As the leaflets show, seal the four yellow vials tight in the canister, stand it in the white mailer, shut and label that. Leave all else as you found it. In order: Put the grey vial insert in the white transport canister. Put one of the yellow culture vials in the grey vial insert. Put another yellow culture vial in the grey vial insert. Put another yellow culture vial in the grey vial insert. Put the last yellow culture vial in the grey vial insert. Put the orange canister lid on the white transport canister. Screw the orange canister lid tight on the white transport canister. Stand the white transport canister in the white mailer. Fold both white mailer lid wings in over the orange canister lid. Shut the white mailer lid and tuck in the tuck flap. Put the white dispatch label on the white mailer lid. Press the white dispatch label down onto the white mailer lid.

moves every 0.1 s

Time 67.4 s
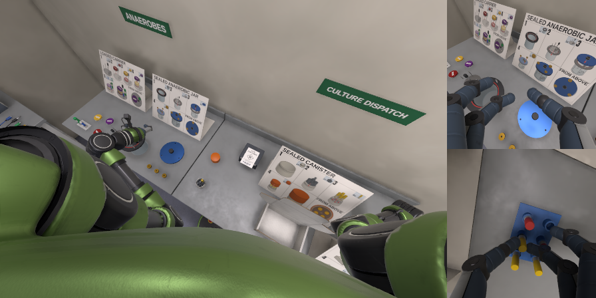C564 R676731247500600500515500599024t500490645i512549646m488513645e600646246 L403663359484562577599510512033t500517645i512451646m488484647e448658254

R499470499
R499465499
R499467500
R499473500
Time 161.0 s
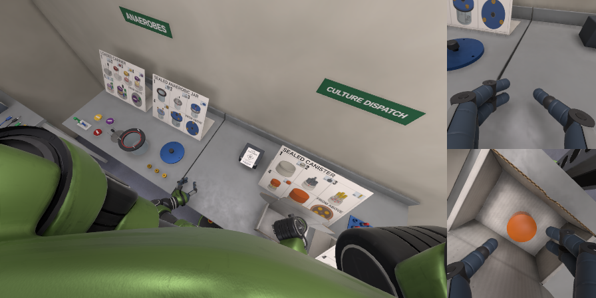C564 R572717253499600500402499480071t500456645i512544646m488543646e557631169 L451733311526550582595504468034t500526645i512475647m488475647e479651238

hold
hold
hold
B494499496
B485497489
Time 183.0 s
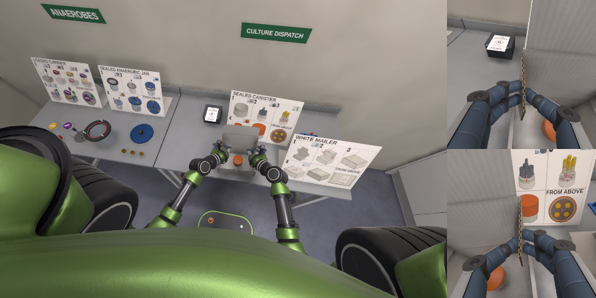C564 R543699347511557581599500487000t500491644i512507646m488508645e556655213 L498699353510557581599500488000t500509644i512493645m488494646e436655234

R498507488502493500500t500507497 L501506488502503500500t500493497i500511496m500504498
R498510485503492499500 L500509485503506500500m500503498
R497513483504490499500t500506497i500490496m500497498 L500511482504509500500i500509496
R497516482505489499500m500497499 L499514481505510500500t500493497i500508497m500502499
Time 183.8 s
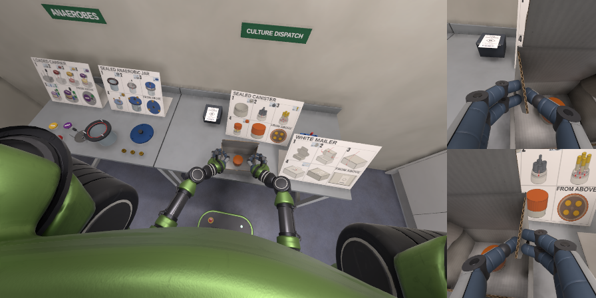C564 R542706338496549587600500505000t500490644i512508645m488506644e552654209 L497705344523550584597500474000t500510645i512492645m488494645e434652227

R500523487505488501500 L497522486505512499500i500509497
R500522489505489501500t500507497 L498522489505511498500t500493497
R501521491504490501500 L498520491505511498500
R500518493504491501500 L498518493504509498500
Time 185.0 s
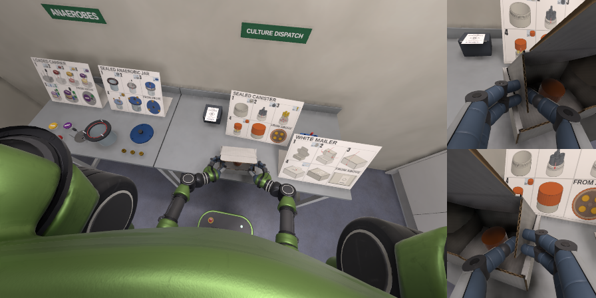C564 R543717332479540589597500523001t500489645i512509646m488505644e549655213 L495716338540540582590500457001t500510645i512491646m488494645e440653226

hold
Lt500496499i500505499m500501500
Lt500501500i500501500m500501500
Lt500501500i500499500m500498500
Lt500503500i500497500m500497500
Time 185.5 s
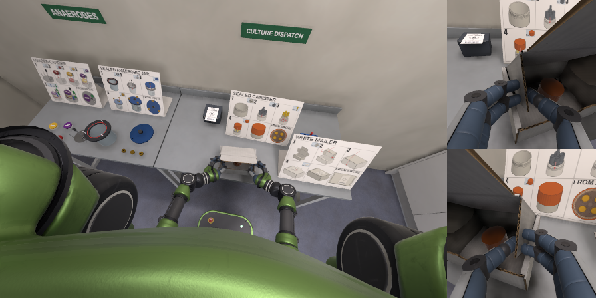C564 R543717332479540589597500523000t500490645i512509646m488506644e548655213 L495716338540541582590500456003t500512645i512489646m488493646e440653226

Ri500488496 Lt500503500i500497500m500495500
Lt500508500i500493500m500490500
L500500500t500516500i500483500m500482501
Lt500523500i500476499m500476501
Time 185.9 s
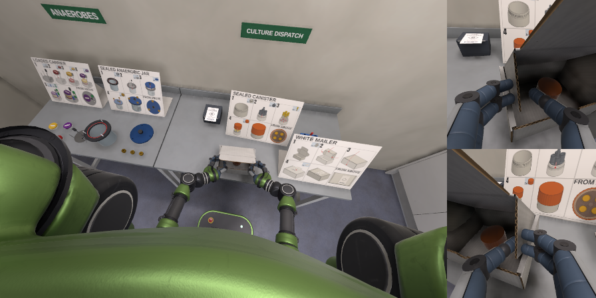C564 R543717332479540589597500523000t500490645i512507646m488506644e549655213 L496716338540541582590500456020t500519645i512480646m488484646e440653226

Lt500527500i500468498m500473501
Lt500528500i500469499m500470500
Lt500524500i500478500m500474500
Li500489501
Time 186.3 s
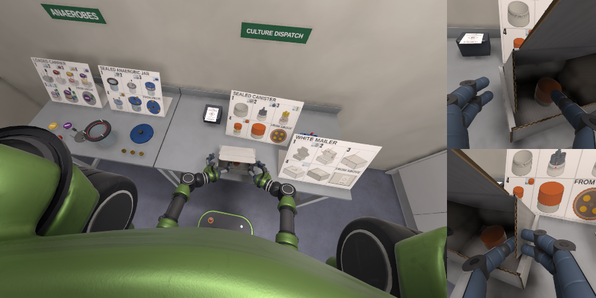C564 R543717332478540589597500524000t500489645i512507646m488506644e549655213 L496716338540541582590500456092t500555646i512443646m488447647e440653226

hold
hold
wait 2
L499499497
L499498493
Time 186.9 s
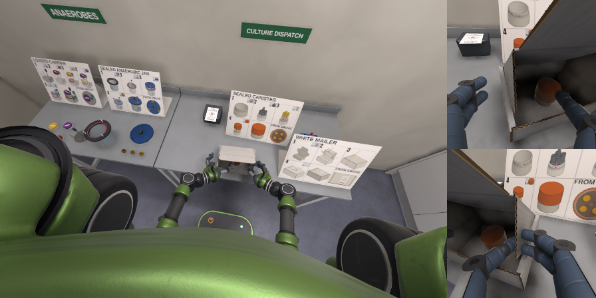C564 R543717332478540589597500524000t500489645i512507646m488506644e549655213 L496716338540541582590500456100t500559646i512442647m488442647e440653226

Ri500491496m500499499 L498495484
L497491473
L495484464498501500500
L494476460495502500500
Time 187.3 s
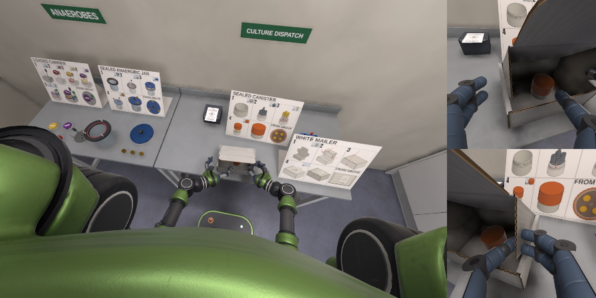C564 R543717332478540589597500524000t500489645i512507645m488505643e549655213 L495714331540541582590500456100t500559646i512442647m488442647e438650220

L493466462491504500500
L493459467488505501500
L493453474486506501500
L494449481484506501500
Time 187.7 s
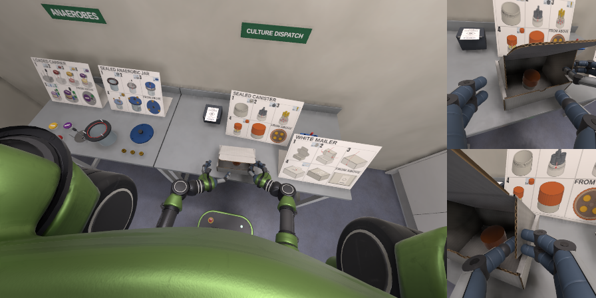C564 R543717332478540589597500524000t500489645i512507645m488505643e549655214 L493703321544550575587495452100t500559646i512442647m488442647e438645209

L496448490484506500500
L499447500484506499500
L504452513485506497500
L510461526486506495500
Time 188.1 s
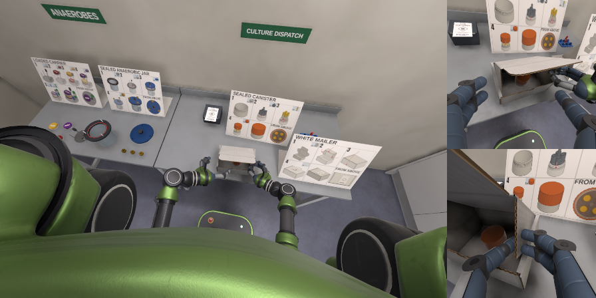C564 R543717332478540589597500524000t500489645i512507645m488505643e549655214 L493685320549562561584485447100t500559646i512442647m488442647e443645208

L516475536487507494500
L522491542488508493500
L525506542488510494500
Ri500492497m500499499 L526518540488511495500
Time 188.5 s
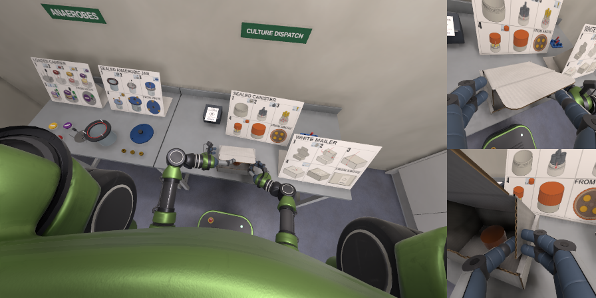C564 R543717332478540589597500524000t500489645i512507645m488505643e549655213 L499683331558566548578472443100t500559646i512442647m488442647e444653226

L526526538489511496500
L525530537489510497500
L524531538489509497500
L522530540489508498500
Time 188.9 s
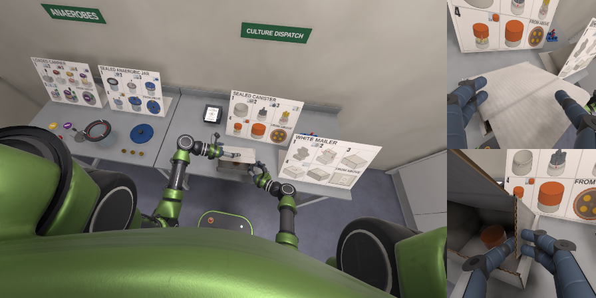C564 R543717332478540589597500524000t500489645i512507645m488505643e549655213 L507692343565568533570462439100t500559646i512442647m488442647e446658247

L520528542489506498500
L519526544489505499500
L518526544489504499500
L516528543489504500500
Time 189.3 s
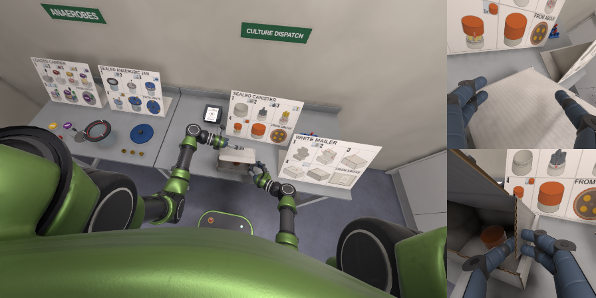C564 R543717332478540589597500524000t500489645i512507645m488505643e549655213 L513701356568570521566454440100t500559646i512442647m488442647e449657268

L513531535490503500500
L509534522492502500500
L504534508
L501532498
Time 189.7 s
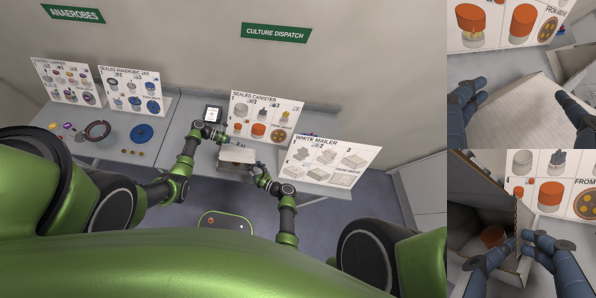C564 R542717331478540589597500524000t500489645i512507645m488505643e548655213 L516711363569572513564449443100t500559646i512442647m488442647e452653284

L500525495
hold
L500507497
hold
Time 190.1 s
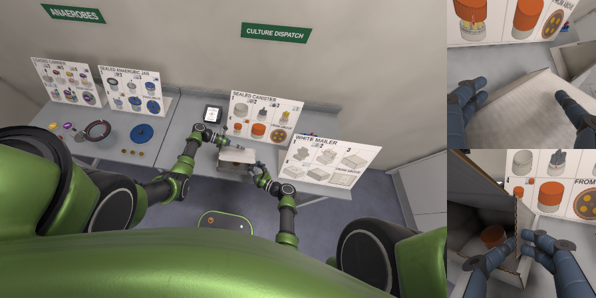C564 R543717332478540589597500524000t500489645i512507645m488505643e549655213 L516716362568572513564449443100t500559646i512442647m488442647e453653286

hold
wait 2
Rt500504498i500496499 L497501497499501500500
Rt500499500i500499500m500499500 L495502495499502500500
R499500499t500499500i500501500m500502500 L495502495
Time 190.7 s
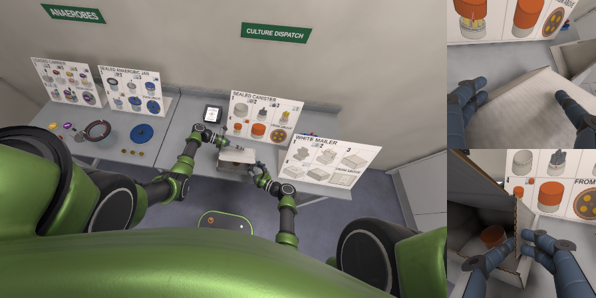C564 R542717332478540589597500524001t500488645i512508646m488505643e548655213 L516717361568572512564449443100t500559646i512442647m488442647e452653286

R499499498t500498500i500503500m500503500
R499498495t500497500i500504500m500505500
R499496489t500492500i500510500m500510502
R497492478t500486500i500516501m500518503
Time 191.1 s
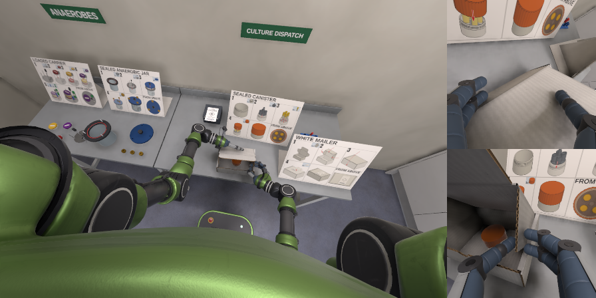C564 R542717330478541589597500524014t500483645i512514646m488512644e548655212 L515717360569572511563448442100t500559646i512442647m488442647e452653285

R495487468500500499500m500515503
R487481464501498492500t500492500i500510501m500511502 Lm500499499
R480477466502497485500
R474475475503496479500i500502500m500503501 Lt500499500
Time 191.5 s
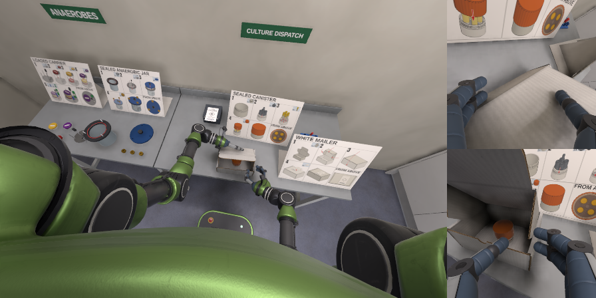C564 R538711320480542588596491526036t500472645i512526647m488525646e546651201 L515717360569572511563448442100t500559646i512442647m488442646e452653286

R472476484504495476500
R472478491505494474500
R473480495505494474500 Lm500501501
R475482495505494474500
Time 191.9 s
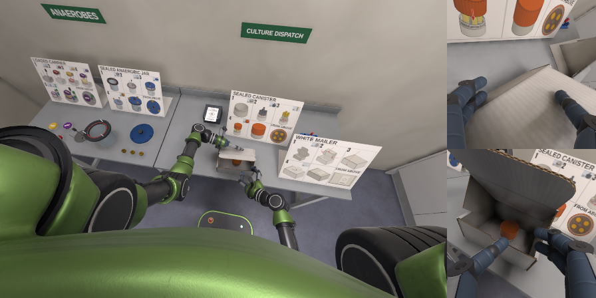C564 R531706317486543589590468530037t500472645i512527647m488526647e556647192 L515717360569572511563448442100t500559646i512442647m488441646e452653286

R477483495504494474500
R478484493504494474500 L499499499501500500500
R479484492504494474500
R478483491505494474500
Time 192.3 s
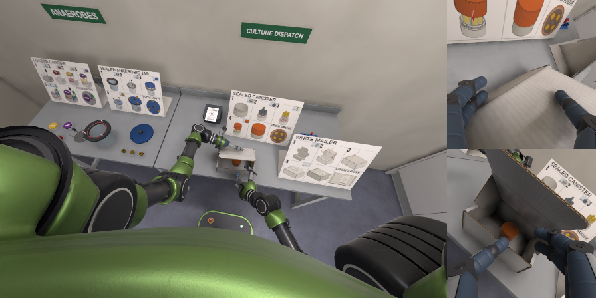C564 R523701315493543590573441534037t500472645i512527647m488526647e571647193 L515717360569572511563449442100t500559646i512442647m488442647e452653286

R477480491505494474500
R475477493505495474500 L500500499
R474474496505495473500
R473472500505496473500
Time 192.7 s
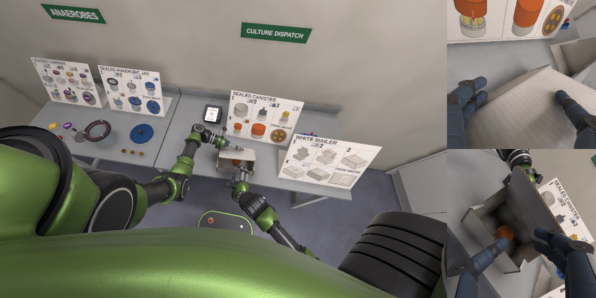C564 R517695313497540591554424535037t500472645i512527647m488526647e582648203 L515717361569572512563449442100t500559646i512442647m488442647e452653286

R474472504504496473500
R475473510504496474500
R476475515504495474500 Lt500500499
R477477518504495475500
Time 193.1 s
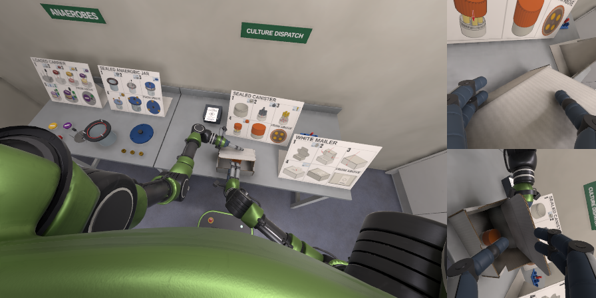C564 R508686317504536593526409533037t500472645i512527647m488526647e579653215 L515717360569572511563449442100t500559645i512442647m488442647e452653285

R477478518504495476500
R478480514503495480500 Lt500500501
R481483510502496485500 Lt500500501
R486488505501498491500
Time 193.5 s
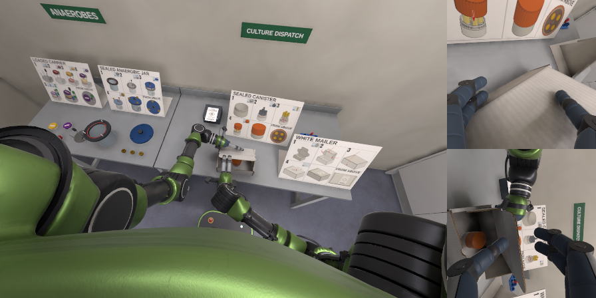C564 R502680321506532595505405531037t500472645i512527647m488526647e571656224 L515717360569572511563449442100t500560645i512442647m488442647e452653285

hold
hold
hold
hold
R501504502t500504500i500496500m500496500 L499499498
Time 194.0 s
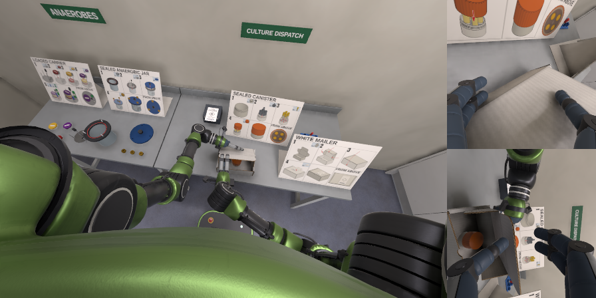C564 R501679322507531595502405531037t500472645i512527647m488526647e568657226 L515717360569572511563449442100t500559646i512442647m488442647e452653285

R501508506t500505500i500495500m500495500
R501514511t500505500i500495500m500495500 L498500498
R500517514500499500500t500505500i500495500m500495500 L498500498
R501517513t500505500i500495500m500495500 L498500498
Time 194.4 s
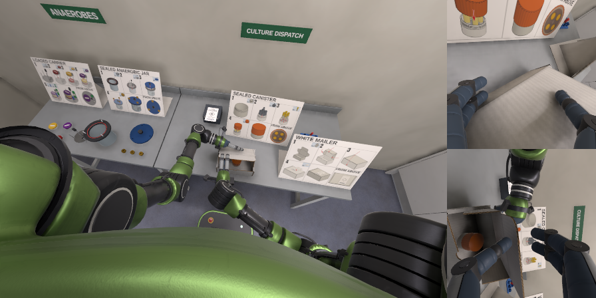C564 R501683325507531595502405531027t500478645i512521647m488521647e567657226 L515717360569572511563449442100t500560646i512442647m488442647e452653285

R501514511t500505500i500495500m500495500 L498499498500499500500t500499500
R501509507t500505500i500495500m500495500
Rt500505500i500495500m500495500
Rt500505500i500495500m500495500
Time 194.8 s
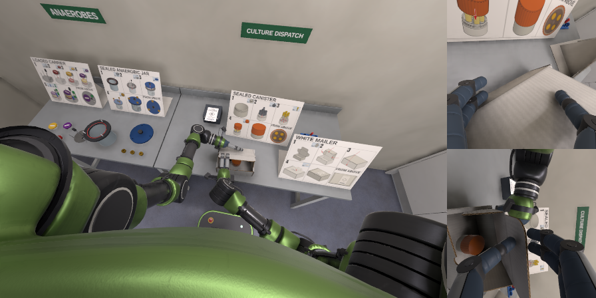C564 R501686328506531595502405531015t500484645i512516647m488515647e566657227 L514717360569572512564449443100t500559645i512442647m488442647e452653284

Rt500505500i500495500m500495500
Rt500505500i500495500m500495500
Rt500505500i500495500m500495500
Rt500505500i500494500m500494500
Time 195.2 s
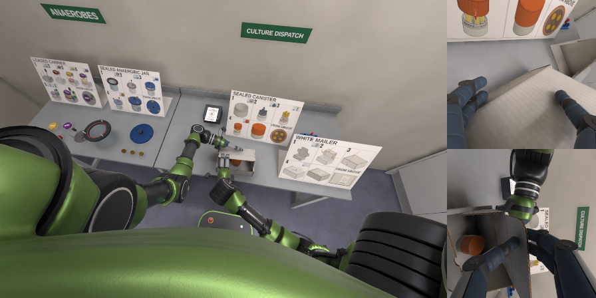C564 R501687328506531595502405531005t500489645i512511647m488511647e566657227 L514717360569572512564449443100t500559645i512442647m488442647e452653284

Rt500501500i500499500m500494500
Rt500504498i500496498m500496498
R500500499501500500500t500511494i500491495m500492495 L500500499
R500502498504500499500t500518490i500486493m500487493
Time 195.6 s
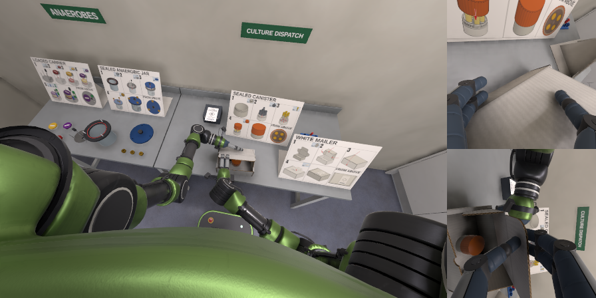C564 R501687328506531595502405531000t500491645i512509646m488508646e566657227 L514717360569572512564449443100t500559645i512442647m488442647e452653284

R499504496507500499500t500518490i500486493m500486493
R499507493511500499500t500517491
R499509492513500499500t500516492i500486493
R499512491516500499500
